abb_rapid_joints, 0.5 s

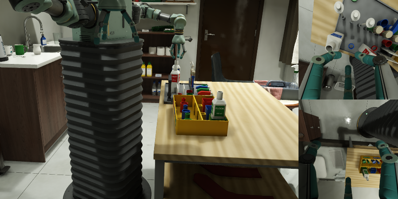R joints 112 70 -82 125 -120 140 95, 338 -343 438, 0 0 -100, 0 100 0, 142, tips 0 -82 147, 71 41 147, -71 41 147. L joints 82 118 -95 110 -118 93 -48, 162 618 232, -1 -1 -100, 98 -21 -1, 39, tips 0 27 146, 24 -14 146, -24 -14 147. Torso joints 488. Base. Camera 907 -1081 525, -47 82 -31, 87 50 1
T_ROB_R: MoveAbsJ [112.4,70.4,-82.4,124.5,-120.3,139.7,94.8], vmax, fine, tool0;
T_ROB_R: g_MoveTo 142.1;
T_ROB_R: Set_thumb [0.0,-81.8,146.7];
T_ROB_R: Set_index [70.7,40.8,146.7];
T_ROB_R: Set_middle [-70.7,40.8,146.7];
T_ROB_L: MoveAbsJ [82.2,117.9,-95.1,110.3,-118.1,93.0,-48.0], vmax, fine, tool0;
T_ROB_L: g_MoveTo 39.5;
T_ROB_L: Set_thumb [0.0,27.4,146.5];
T_ROB_L: Set_index [24.0,-14.1,146.2];
T_ROB_L: Set_middle [-24.0,-14.3,146.6];
Set_torso [487.6];
Set_base [0.0,0.0,0.0];

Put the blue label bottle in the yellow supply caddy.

T_ROB_R: MoveAbsJ [111.9,70.5,-82.4,124.7,-120.3,139.2,95.1], vmax, fine, tool0;
T_ROB_L: MoveAbsJ [82.6,119.9,-97.2,100.0,-115.7,90.5,-59.4], vmax, fine, tool0;
T_ROB_L: Set_thumb [0.0,28.4,146.4];
T_ROB_L: Set_index [24.1,-14.2,146.1];
T_ROB_L: Set_middle [-23.9,-14.3,146.7];
Set_torso [490.8];
Set_base [-0.1,0.1,0.0];
